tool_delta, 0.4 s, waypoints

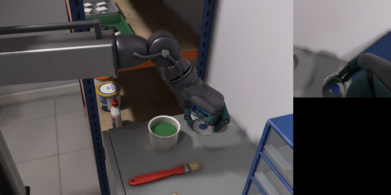R 144 495 537, 0 100 -3, 96 -1 -26, 51, tips 16 13 122, 23 79 123, 6 79 123, -8 28 65, -17 30 57. Camera 629, 0 61 79, 100 0 0

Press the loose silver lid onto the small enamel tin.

R601489501500502499485t500506499i500500500m500493499r500500499l500500501
